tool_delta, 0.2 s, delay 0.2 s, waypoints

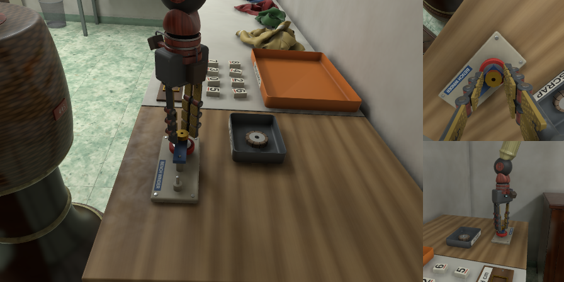R -40 371 517, -1 100 0, 69 1 73, 35. Camera 1204, 4 61 79, 100 -6 0

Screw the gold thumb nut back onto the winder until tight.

R500500500500500398501
